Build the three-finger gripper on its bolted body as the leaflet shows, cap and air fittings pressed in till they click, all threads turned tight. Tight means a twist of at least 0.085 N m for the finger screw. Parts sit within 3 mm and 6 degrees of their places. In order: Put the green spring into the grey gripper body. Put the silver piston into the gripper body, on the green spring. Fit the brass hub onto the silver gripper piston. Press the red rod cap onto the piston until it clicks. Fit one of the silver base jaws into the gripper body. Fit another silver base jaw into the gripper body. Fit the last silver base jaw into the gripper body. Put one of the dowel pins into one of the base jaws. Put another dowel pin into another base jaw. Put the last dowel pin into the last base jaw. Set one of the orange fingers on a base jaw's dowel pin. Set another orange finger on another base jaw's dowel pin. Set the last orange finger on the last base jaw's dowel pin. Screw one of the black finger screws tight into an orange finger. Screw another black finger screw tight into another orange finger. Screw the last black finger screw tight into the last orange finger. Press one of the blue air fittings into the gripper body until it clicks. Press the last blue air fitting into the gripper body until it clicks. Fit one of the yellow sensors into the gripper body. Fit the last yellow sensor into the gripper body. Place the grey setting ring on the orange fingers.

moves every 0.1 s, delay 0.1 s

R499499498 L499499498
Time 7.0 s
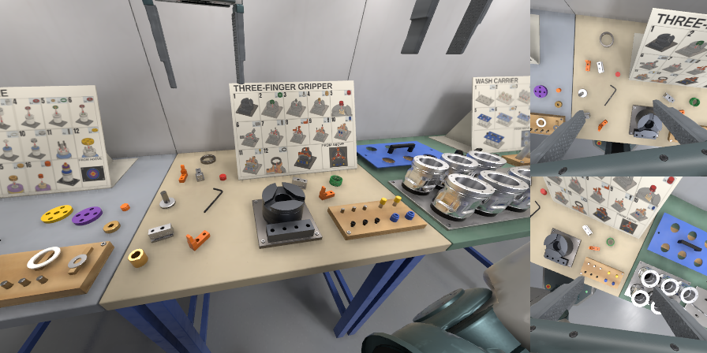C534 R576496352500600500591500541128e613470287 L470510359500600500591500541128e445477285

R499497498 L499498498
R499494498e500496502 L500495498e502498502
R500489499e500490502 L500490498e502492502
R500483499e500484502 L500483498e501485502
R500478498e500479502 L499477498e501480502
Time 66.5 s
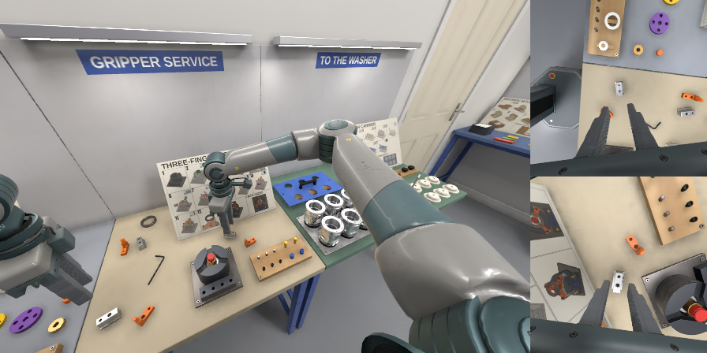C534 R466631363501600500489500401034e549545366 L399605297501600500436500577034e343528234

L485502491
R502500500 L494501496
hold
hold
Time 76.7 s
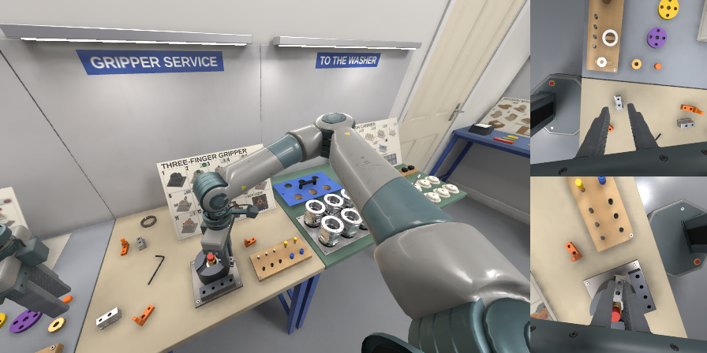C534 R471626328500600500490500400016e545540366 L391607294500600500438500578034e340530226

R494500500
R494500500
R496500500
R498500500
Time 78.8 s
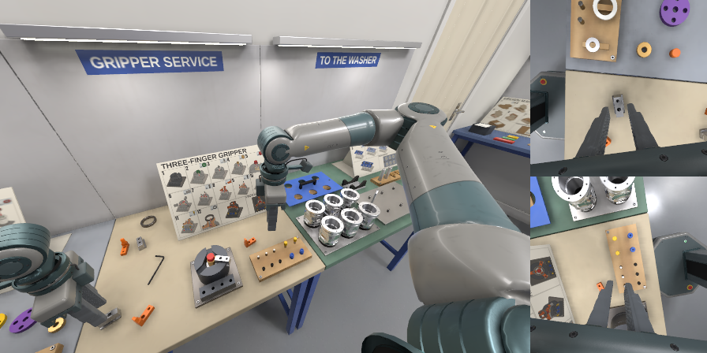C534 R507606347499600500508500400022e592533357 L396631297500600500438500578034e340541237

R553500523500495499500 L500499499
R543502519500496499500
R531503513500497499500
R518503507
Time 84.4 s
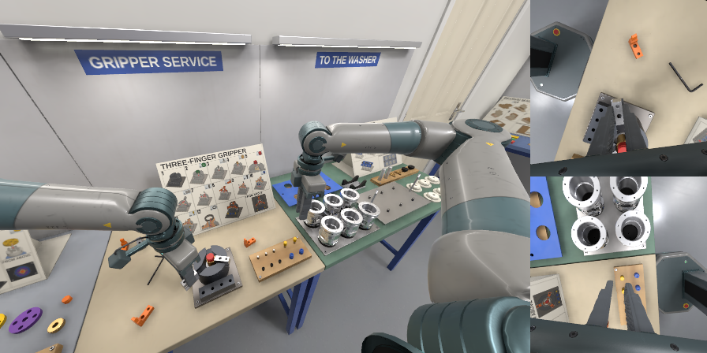C534 R530607357499600500516500401022e614539346 L447626314500600500418500558016e370534286

L500500500
L500501500
hold
L500502500
L501502501500500500500
L502501502
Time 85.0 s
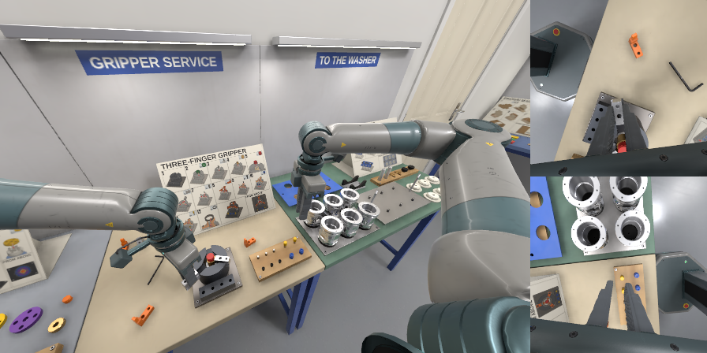C534 R530607357499600500516500401022e614539346 L447626315500600500418500558016e371534287

L503501503
L504500505
L505500507
L500499499501500500500
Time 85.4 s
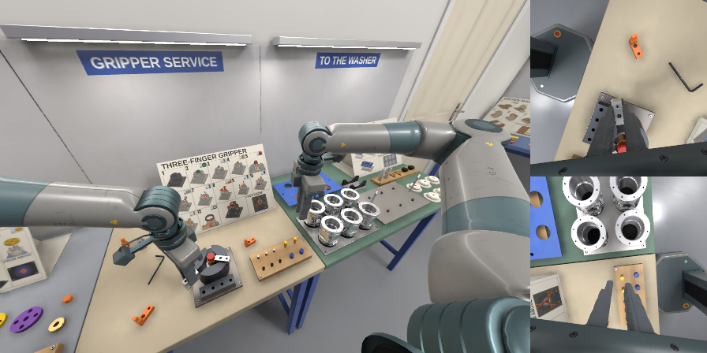C534 R530607357499600500516500401022e615539346 L448626315499600499418500558016e372534288

L500500499502500499500
hold
hold
hold
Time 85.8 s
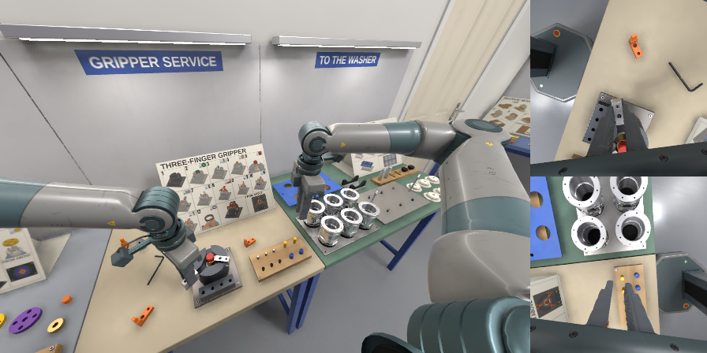C534 R530607357499600500516500401022e614539346 L447626315499600499418500558016e371534287

hold
L499500498501501499500
L498499496501501498500
L498499495
hold
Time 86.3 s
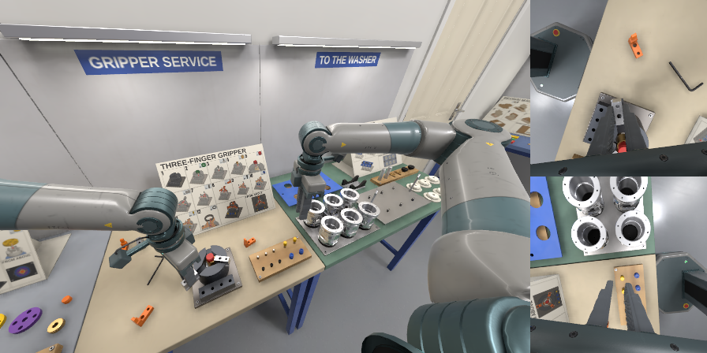C534 R530607357499600500516500401022e614539346 L447626314500600500419500558016e370534286

hold
hold
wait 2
L500498500500499500500
L501498501
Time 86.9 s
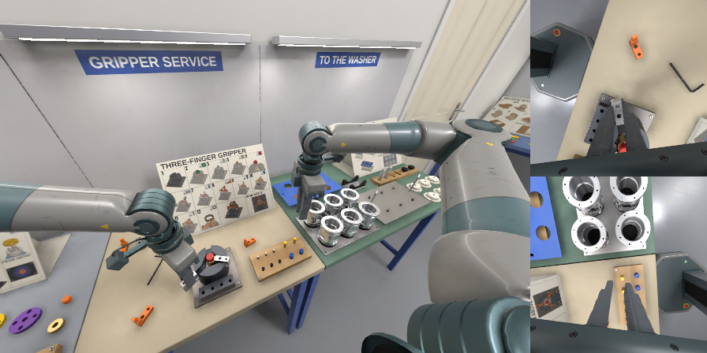C534 R530607357499600500516500401022e614539346 L447626314501600500419500559016e370534286

L501498502
L501500501
L501501500
hold
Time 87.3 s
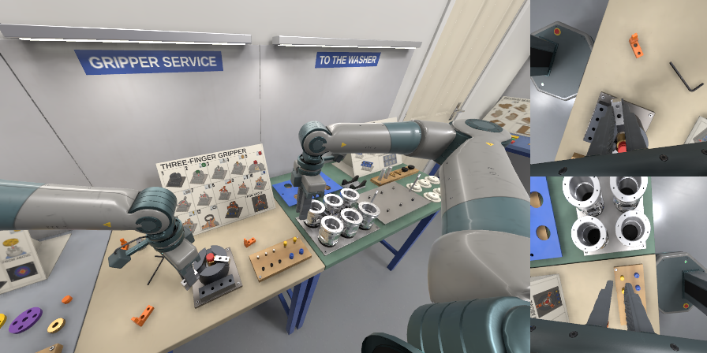C534 R530607357499600500516500401022e614539346 L447626314501600500418501558016e370534286

L500502499
hold
L499502500
hold
L500499500
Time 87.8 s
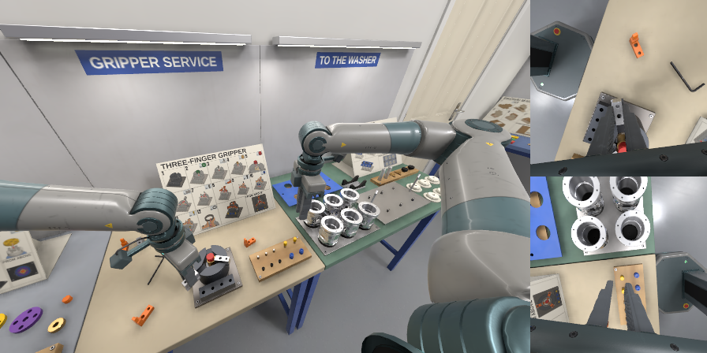C534 R530607357499600500516500401022e614539346 L447627315501600500418500558016e370535287

hold
L501498499
L501498500
L502498501
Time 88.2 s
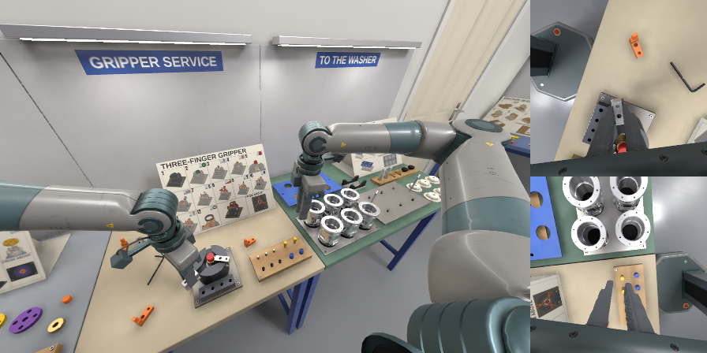C534 R530607357499600500516500401022e614539346 L447627315500600500418500558016e371535287

L502497503
L503497504
L505497506
L506497508
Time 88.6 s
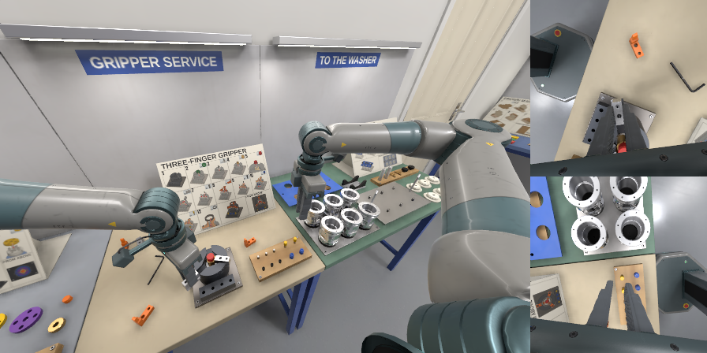C534 R530607357499600500516500401022e615539346 L448627315500600499418501558016e372535288

L500499499500500500500
L500498500502500499500
hold
hold
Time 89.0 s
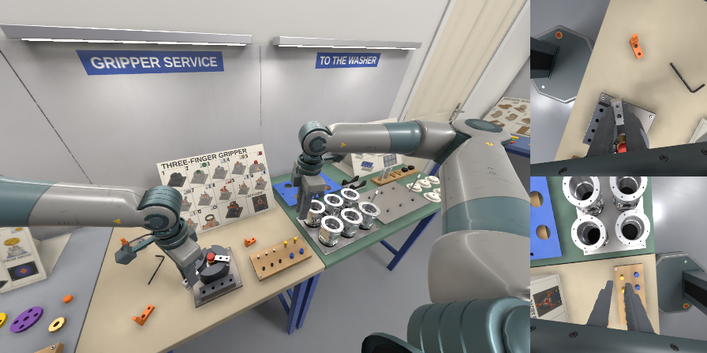C534 R530607357499600500516500401022e614539346 L448627315499600498418501558016e372535288

hold
hold
L501497500502500499500
L499496498504500498500
L498494496
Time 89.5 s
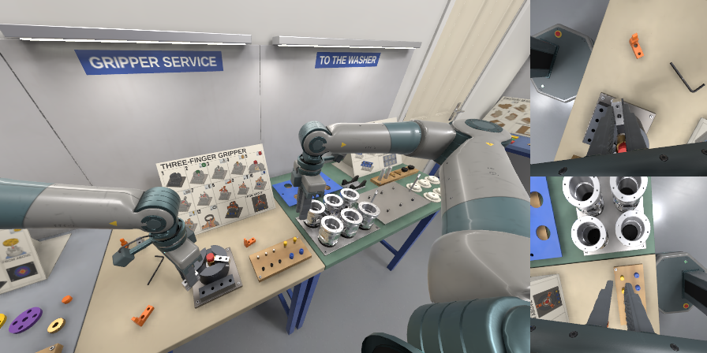C534 R530607357499600500516500401022e614539346 L447627314499600498418500558016e371535288

L497495496503500498500
hold
L498498498501500500500
L499499499
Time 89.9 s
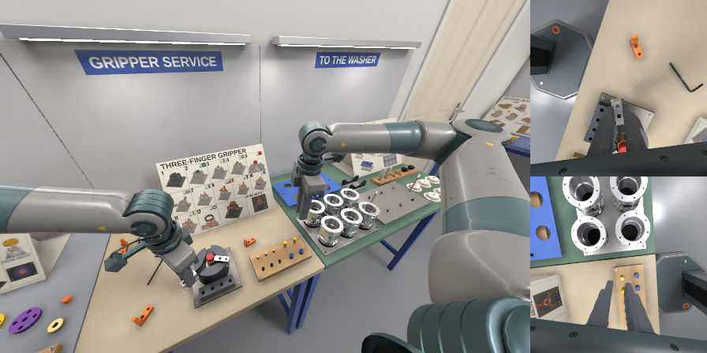C534 R530607357499600500516500401022e614539346 L447625314501600502418500558016e369535285

hold
hold
L500499499
L501499500
L501499501
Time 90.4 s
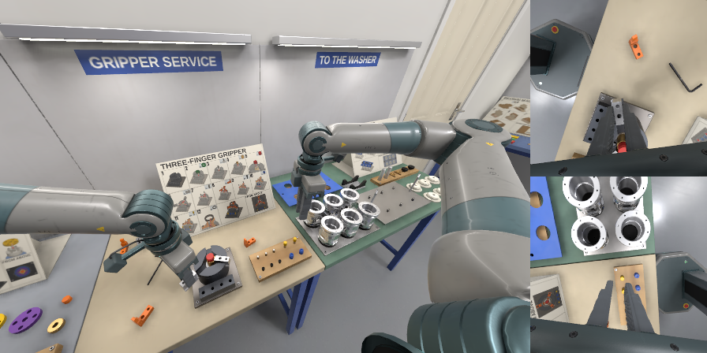C534 R530607357499600500516500401022e614539346 L447625314501600503418499558016e369534285

L501500501
L501500501
L501501500
L500501500
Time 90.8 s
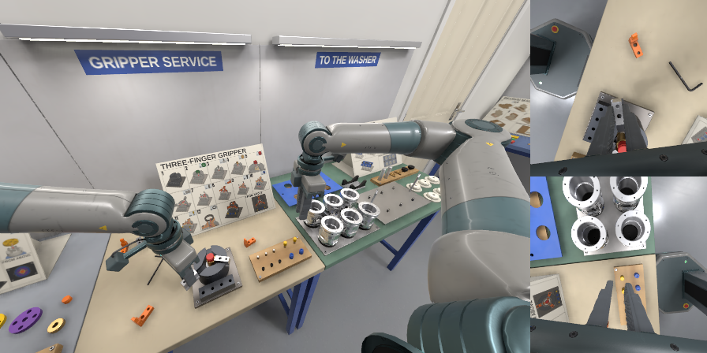C534 R530607357499600500516500401022e614539346 L447626314501600502418500558016e369535285

L500502499
hold
hold
hold
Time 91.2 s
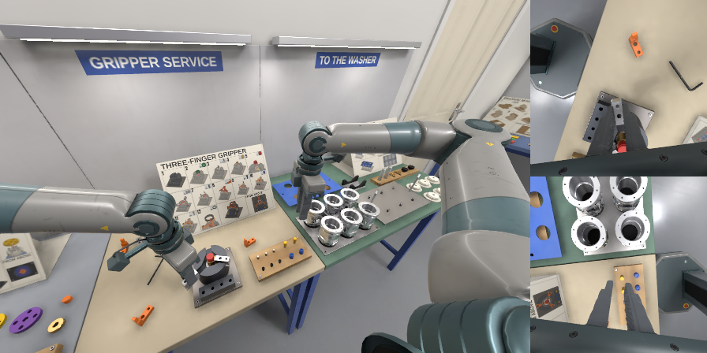C534 R530607357499600500516500401022e614539346 L447626315501600503418499558016e369535286

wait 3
L500501500
L501501501
L502500502
L503500504
L505500505
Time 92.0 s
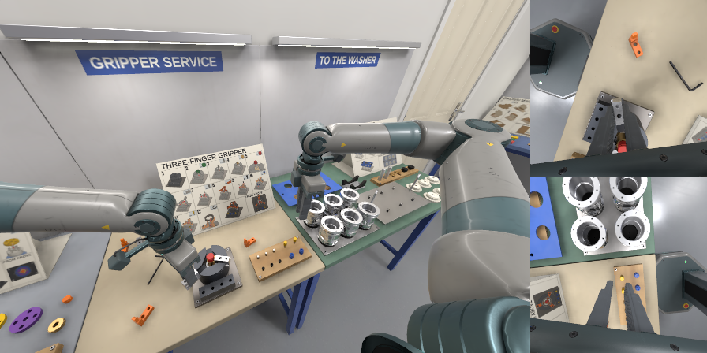C534 R530607357499600500516500401022e614539346 L447626315501600502418500558016e370535286

L506500507
L500500499
hold
hold
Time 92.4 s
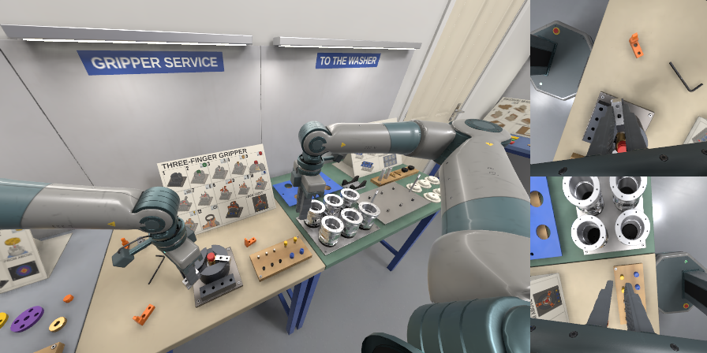C534 R530607357500600500516500401022e615539346 L448626315500600501418499557016e371535288

L500499500500500500500
hold
hold
L499500498500501500500
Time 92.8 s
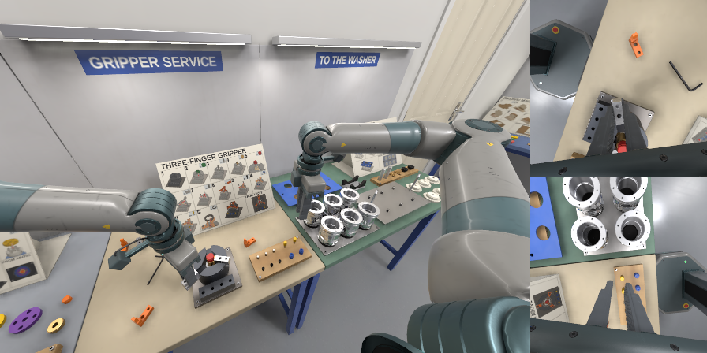C534 R530607357499600500516500401022e614539346 L447626315501600501418500557016e370535286

L497500495
L497499495499501500500
hold
hold
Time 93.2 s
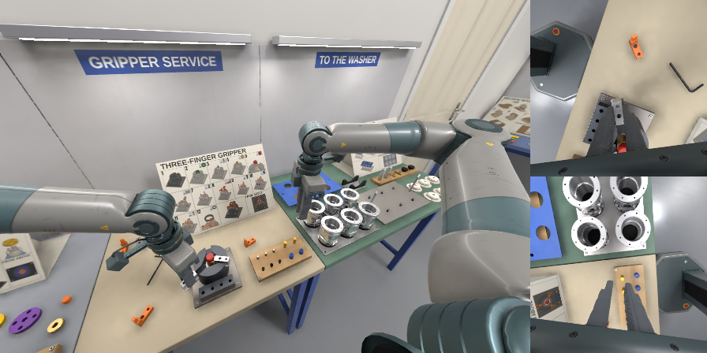C534 R530607357499600500516500401022e614539346 L447626314501600501419500558016e369535286

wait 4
L500500498
hold
hold
L499499498
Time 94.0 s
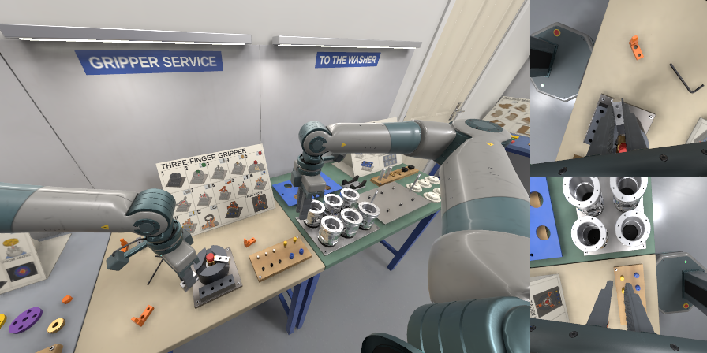C534 R530607357499600500516500401022e614539346 L447626313501600500419500558016e369535286

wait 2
L500498499
L501497501
L502496502
L502497502
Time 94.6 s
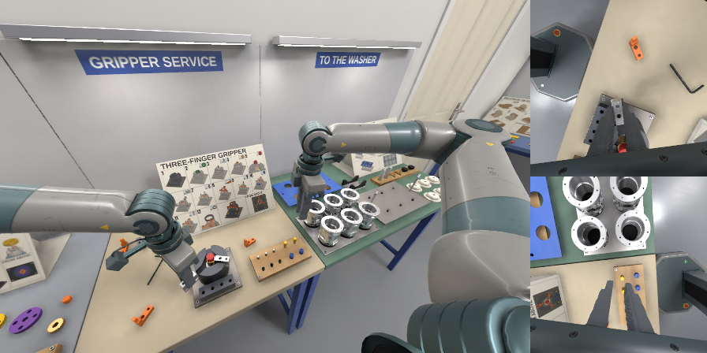C534 R530607357499600500516500401022e614539346 L447626313501600500419500558016e369535286

L502499501
L501501500
L500503500
L500503499
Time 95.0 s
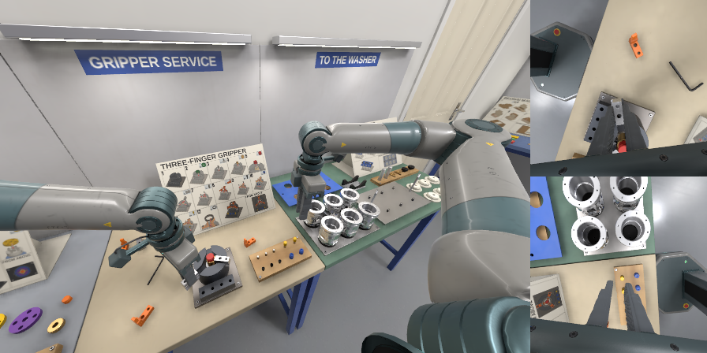C534 R530607357499600500516500401022e614539346 L447626314500600500419500558016e370535286

L499503499
L499502500
hold
L500499499
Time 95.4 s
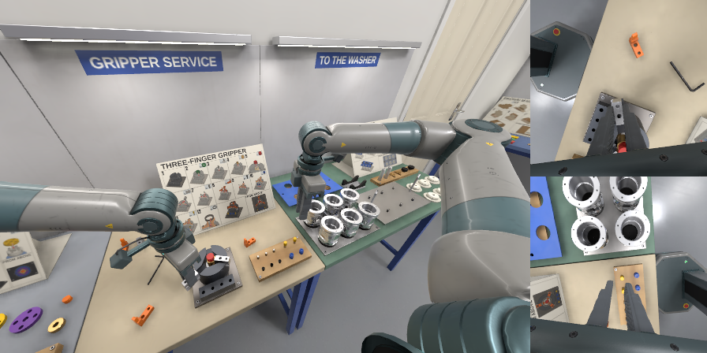C534 R530607357499600500516500401022e614539346 L447627315500600500419500558016e370536287

L501499499
L502499498
L502498499
L502497501
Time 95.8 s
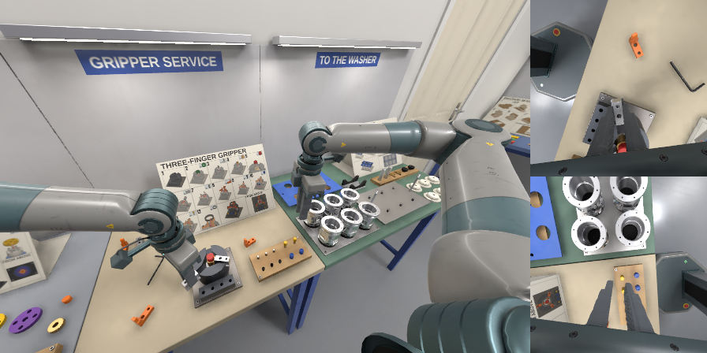C534 R530607357499600500516500401022e614539346 L447627314500600500419500558016e370536287

L502497503
L503496505
L504497506
L505497508
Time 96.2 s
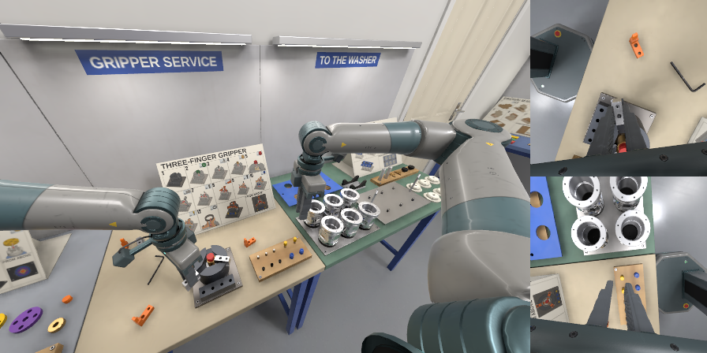C534 R530607357499600500516500401022e615539346 L448627315500600498419501558016e371536288

L500499499500500500500
L500498500502500499500
hold
hold
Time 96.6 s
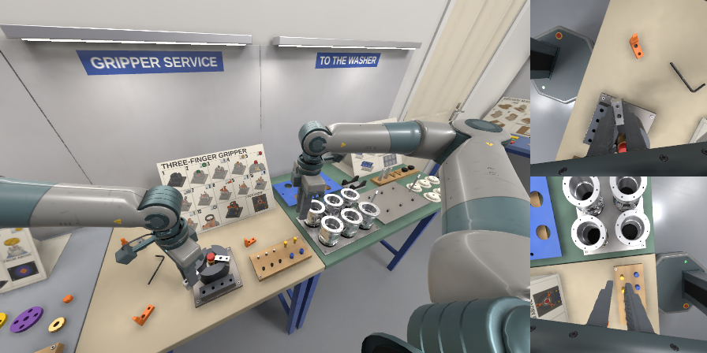C534 R530607357499600500516500401022e614539346 L448627315499600497419501558016e372536288

hold
hold
L498496499504500498500
L497495497505499498500
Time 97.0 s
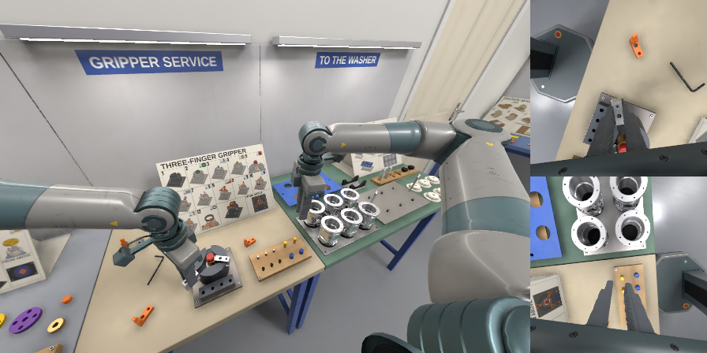C534 R530607357499600500516500401022e614539346 L448627314499600498419500558016e371536288

L497495497
hold
L498498498
hold
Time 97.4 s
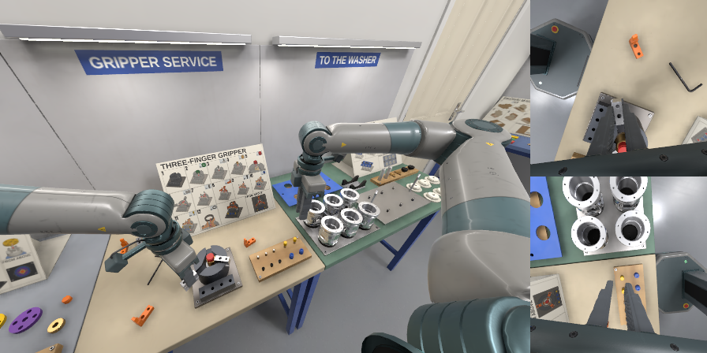C534 R530607357499600500516500401022e614539346 L447626314501600503418499558016e369535285

hold
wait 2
L501499499500501500500
L501499500
L502499501
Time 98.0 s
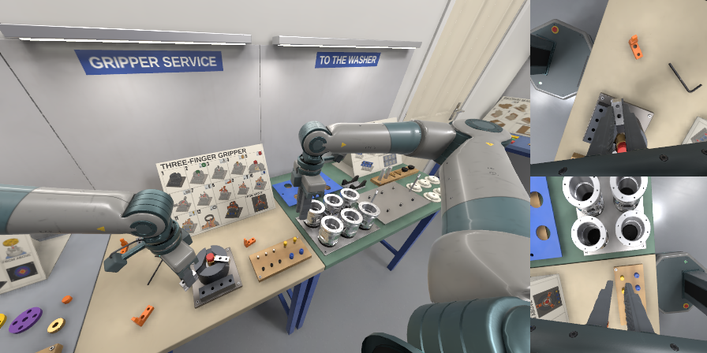C534 R530607357499600500516500401022e614539346 L447625314501600502418499558016e369535285

L501500501
L501501500
L500502499
L500503499
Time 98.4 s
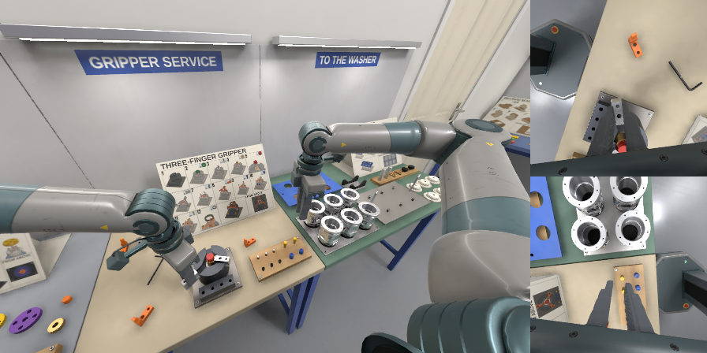C534 R530607357499600500516500401022e614539346 L447626315501600502419499558016e369536286

hold
L501502498
hold
L500500499
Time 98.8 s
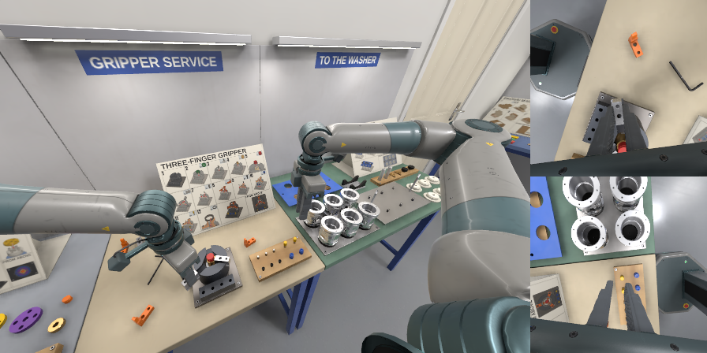C534 R530607357499600500516500401022e614539346 L447627315501600502419499558016e369536286

L499499500
hold
L499498501
L501497501
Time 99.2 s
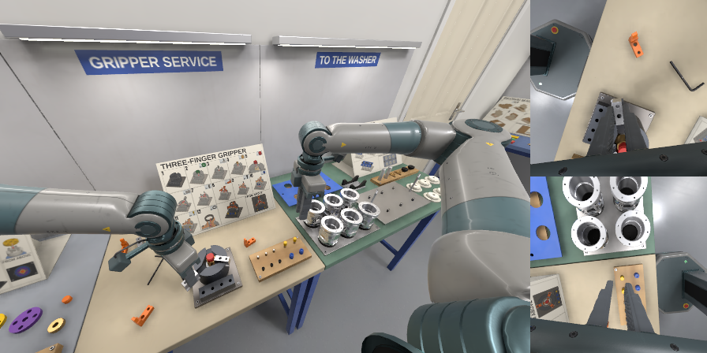C534 R530607357499600500516500401022e614539346 L447627315501600502419500558016e369536286

L502497502
L504496503
L505496505
L506496507
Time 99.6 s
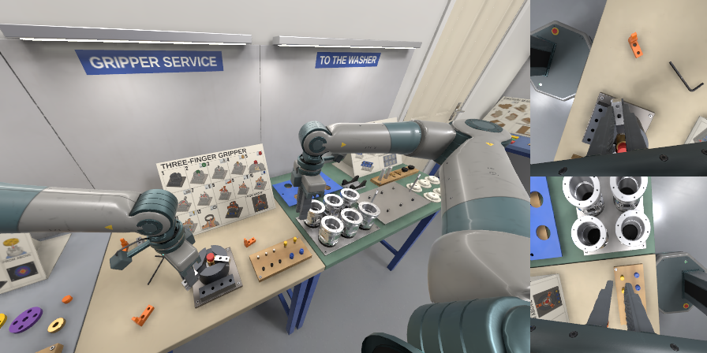C534 R530607357499600500516500401022e615539346 L447627315500600501419499558016e370536287

L508497509
L501499499501500499500
L500499499502500498500
L500499499
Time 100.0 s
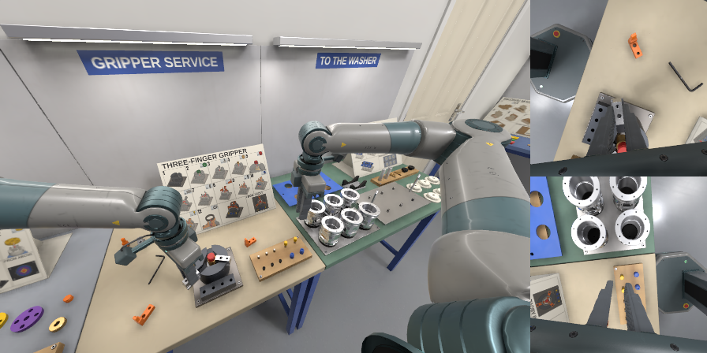C534 R530606357500600500516500401022e615539346 L448626316499600499419499558016e372536289

hold
hold
hold
L500496497504500498500
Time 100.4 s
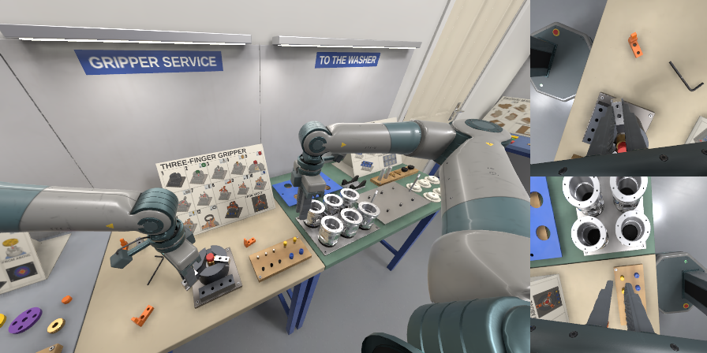C534 R530607357499600500516500401022e614539346 L447626315500600500419500558016e370536287

L498495494504500497500
L498495494
hold
hold
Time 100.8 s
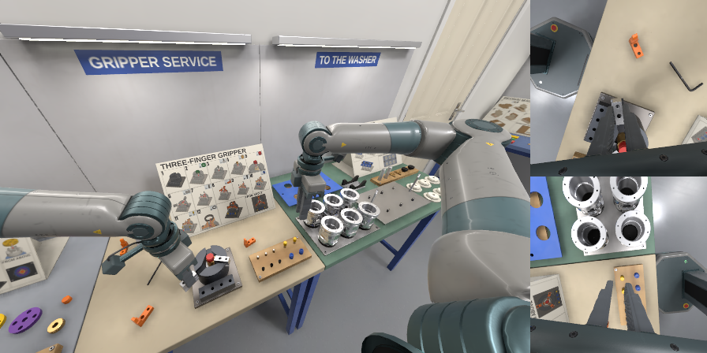C534 R530607357499600500516500401022e614539346 L447625314503600504419500558016e368536284

hold
hold
L500499499
L501499500
L501499501
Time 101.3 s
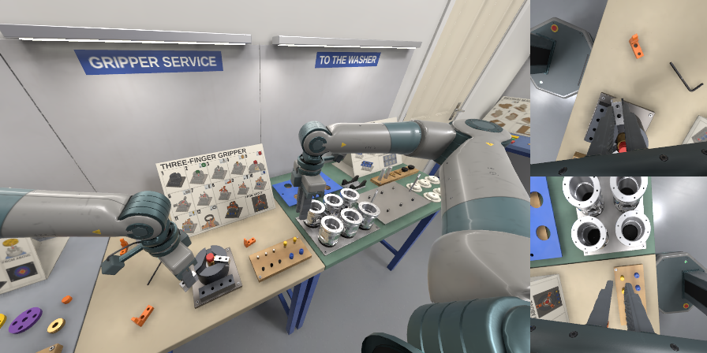C534 R530607357499600500516500401022e614539346 L447625313503600504419500558016e367536284

L501500502
L501501501
L501502500
L500502499
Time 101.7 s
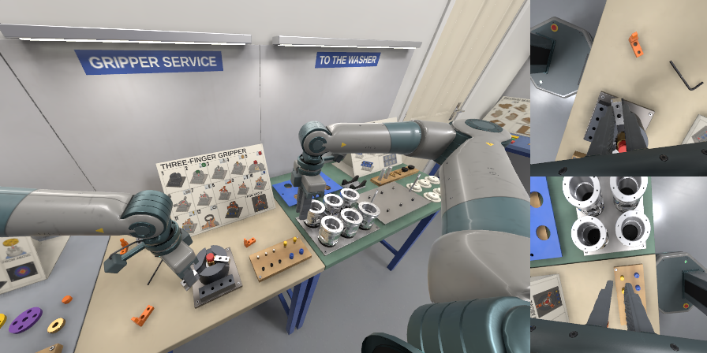C534 R530607357499600500516500401022e614539346 L447626314503600504419500558016e368537285

L499502499
hold
L499500500
hold
